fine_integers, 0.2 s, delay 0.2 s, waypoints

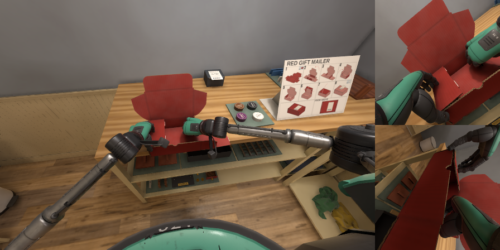R 507 -97 19, 59 -14 -79, 25 97 1, 0, tips 14 38 124, 21 50 124, 5 50 124, -12 48 120, -27 49 109. L 442 86 79, 23 -8 -97, -97 8 -24, 70, tips 15 -2 125, 20 -86 125, 3 -88 124, -12 -82 122, -27 -84 109. Base. Head -9 47. Camera 84 -11 546, 66 -10 -74, -15 -99 0
50745,-9683,1907,3133,24687,-935,0,1415,3830,12382,2094,5037,12366,544,4966,12368,-1245,4845,11994,-2732,4899,10897,44250,8585,7857,-20213,22207,-3257,6992,1480,-203,12457,1976,-8639,12540,277,-8751,12393,-1220,-8232,12170,-2707,-8425,10937,0,0,0,-1508,8207

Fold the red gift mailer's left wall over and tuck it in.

50331,-9595,451,3050,24978,-1003,0,2111,7808,10127,1925,3269,11504,509,4158,11895,-1208,4656,11907,-2726,4929,10896,44392,7993,6644,-20074,21884,-612,5527,1527,-1303,12457,2065,-8216,12537,424,-8657,12525,-1223,-8236,12169,-2709,-8430,10935,22,-44,-11,-1553,8082
